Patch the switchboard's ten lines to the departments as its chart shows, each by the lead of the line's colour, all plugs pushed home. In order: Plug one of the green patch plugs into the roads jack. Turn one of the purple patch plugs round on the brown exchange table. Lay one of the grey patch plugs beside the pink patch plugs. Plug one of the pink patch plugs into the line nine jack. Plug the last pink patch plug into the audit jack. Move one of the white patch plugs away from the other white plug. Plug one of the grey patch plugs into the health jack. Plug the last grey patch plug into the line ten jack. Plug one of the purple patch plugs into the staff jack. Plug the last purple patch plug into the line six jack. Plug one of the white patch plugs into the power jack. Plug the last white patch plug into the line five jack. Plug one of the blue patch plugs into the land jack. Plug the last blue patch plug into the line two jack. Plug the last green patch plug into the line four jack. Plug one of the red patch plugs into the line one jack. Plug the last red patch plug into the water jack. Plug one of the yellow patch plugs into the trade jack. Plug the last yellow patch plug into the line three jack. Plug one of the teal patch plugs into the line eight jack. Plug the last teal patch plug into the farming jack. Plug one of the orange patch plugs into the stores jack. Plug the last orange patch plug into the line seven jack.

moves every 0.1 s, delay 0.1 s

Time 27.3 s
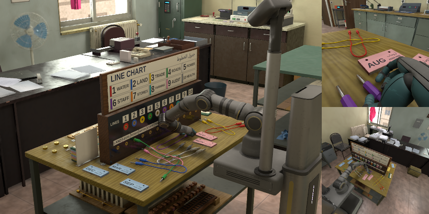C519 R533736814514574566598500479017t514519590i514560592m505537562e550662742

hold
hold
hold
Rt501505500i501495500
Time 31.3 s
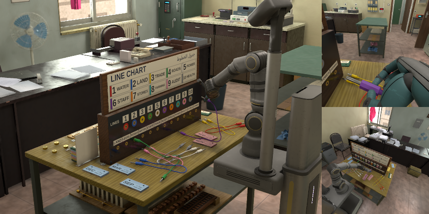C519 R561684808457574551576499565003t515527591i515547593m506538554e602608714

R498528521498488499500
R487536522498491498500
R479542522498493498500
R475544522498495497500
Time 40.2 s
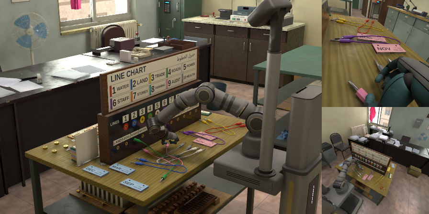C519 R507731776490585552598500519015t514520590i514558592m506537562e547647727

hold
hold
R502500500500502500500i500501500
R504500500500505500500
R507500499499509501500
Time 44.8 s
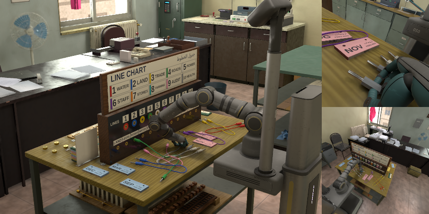C519 R522736778517587546594500466002t514529589i515549591m506537558e550654738

R489480498500492500500
R485478498501489500500i506476480m500500498
R481480497501485500500
R479482496501483500500
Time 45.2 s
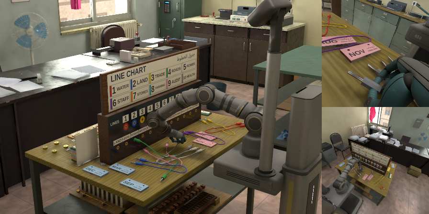C519 R518729777512587549597500476002t514529589i515549591m506537556e550650735

R477486495501480500500i506476479m500500498
R476488495502479500500
R475490494502478500500
R475491494501478500500
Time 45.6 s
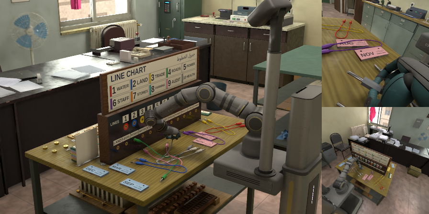C519 R509724775500586551600500501002t514529589i515549591m506537554e549647731

R476494494500478500500
R477498495500478500500
R479504494499478500500
R479508493498479499500
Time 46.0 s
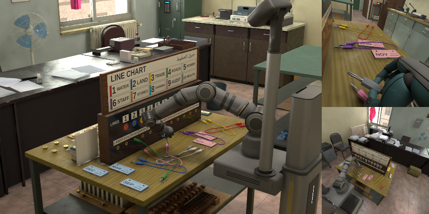C519 R500722773486586550596500528002t514529589i515549591m506537553e549645728

R482514492496480499500
R484518493496482498500
R487520494495485498500
R490520495495488498500
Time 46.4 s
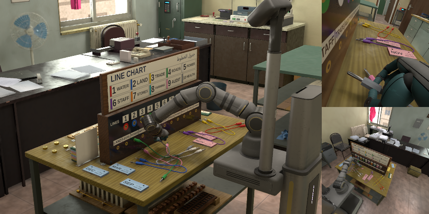C519 R493728770477588541587499550002t514529589i515549591m506537553e548647727

R493518497495491498500
R495515498496494498500
R498511499497497498500
R499508499
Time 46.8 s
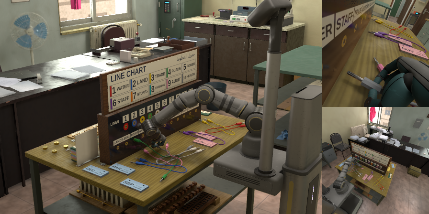C519 R490734768476591534581500559002t514529589i515549591m506537553e547650728

R500504500
hold
hold
hold
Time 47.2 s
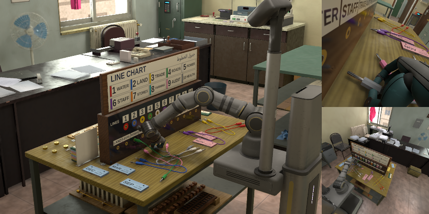C519 R490736768476591533581500559002t514529589i515549591m506537553e546651728

R501500501t502514493i503486491
R501501501t499500500i500499500
Rt500499500i500501500
R501500500t501498500i500501500
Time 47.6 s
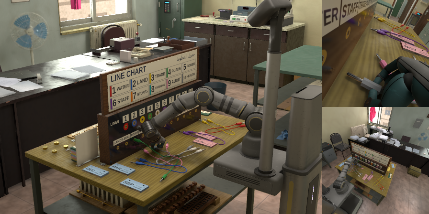C519 R490736768476591533581500559004t513527590i515550592m506537553e546651728

R503493498t501498499i500501499
R507486497t501497500i500501499
R509482496t500492501i499508499m500499503
R510483496t500492502i499509499m500500505
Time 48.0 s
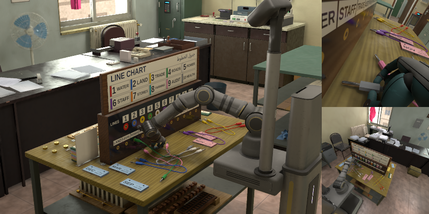C519 R491733767476591533580500559008t514525589i515552592m506537553e548647728

R507489497t500496501i499507500m500499506
Rt501500500i500502500m500500505
Ri500499500m499500504
hold
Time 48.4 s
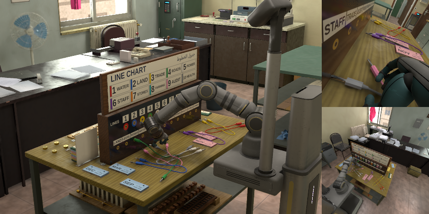C519 R493730766476591533581500559016t514519591i514560591m506536560e549644728

Rt500501500i500499500m500500502
R501499501
R502499501500502500500m500500501
R504500502500504500500
R506501503501508500500
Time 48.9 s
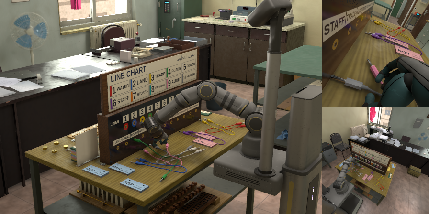C519 R493730766476591533581500558014t514520591i514558591m505536562e549644728

R509501504502512501500
R512501504503516501500t500499500
R514502504504519501500
R515502505504521501500
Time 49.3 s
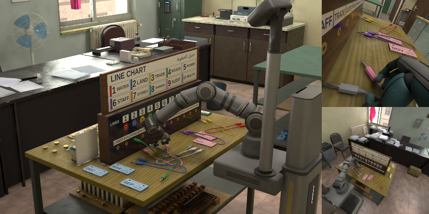C519 R497730768481590539589499545015t514520591i514558591m505536562e548647728

R515502505504521502500
R514502505503519502500
R512502504503515501500
R509501503502511500500
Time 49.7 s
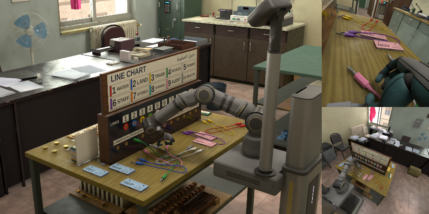C519 R502731770490588547598500522015t514520591i514558591m505536562e547650730

R506500502502508500500
R503500502
hold
hold
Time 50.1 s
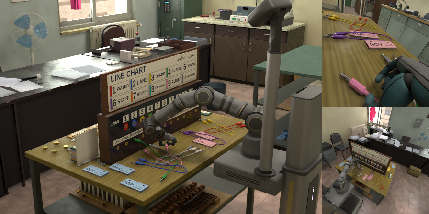C519 R504731770494587549599499513015t514520591i514558591m505536562e547652730

hold
R501502507
R501505513500500501500
R501509516
R501512515
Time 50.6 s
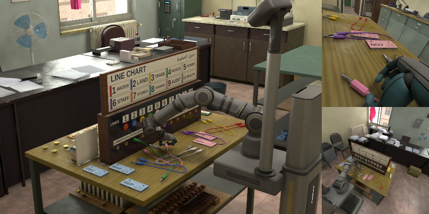C519 R504732773494587549599500513015t514520591i514558591m505536562e547653731

R501512510
R501511506
hold
hold
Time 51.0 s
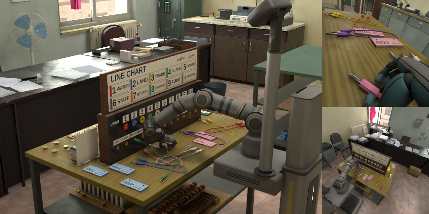C519 R504737776494587550599500513015t514520591i514558591m505536562e546656732

hold
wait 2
Rt500503500i500498500
Rt500505500i500495500
hold
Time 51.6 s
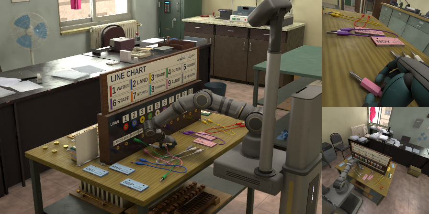C519 R504737776493587550599500513012t514522591i514557591m505536562e546656732

Ri500495500
Rt500502500i500495500
Rt500502500i500495500
Rt500502500i500495500
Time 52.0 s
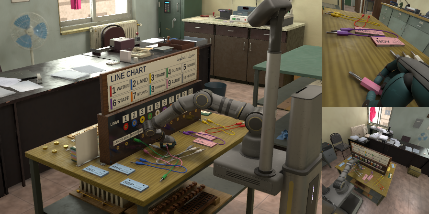C519 R504737776493587550599500513006t514525591i515551592m505536562e546656732

Rt500498500i500499500
Rt501509495i502490494m500500499
Rt503520488i505482487m500500497
Rt504527481i506477480
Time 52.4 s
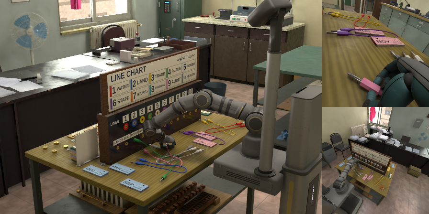C519 R504737776493587549599500513003t514527589i515548591m505536561e546656732

R501498499t504525483i506478482m500500497
R501495497t504526483i506477481m500500497
R501489494500498500500t504525484
R501484490500497500500i506476481m500500497
